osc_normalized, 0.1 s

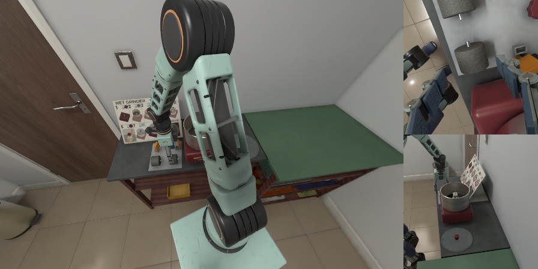R 433 80 102, -1 -1 -100, 95 -31 -1, 80. Base. Camera -9 103 713, 61 -28 -75, -41 -91 0

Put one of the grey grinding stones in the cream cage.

[0.004, 0.002, -0.013, 0.000, 0.000, 0.000, -0.16, 0.000, 0.000, 0.000]
